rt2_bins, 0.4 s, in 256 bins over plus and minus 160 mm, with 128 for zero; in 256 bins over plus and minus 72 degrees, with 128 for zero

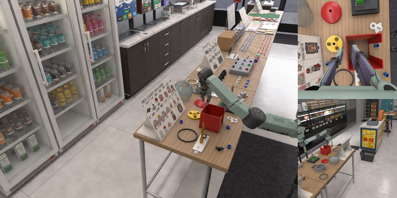R 811 28 186, -1 -33 -94, -100 9 -3, 25. Base. Camera 503 1302 998, 43 -73 -53, -87 -49 -3

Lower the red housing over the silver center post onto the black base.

0 129 136 121 127 130 134 202 128 128 128
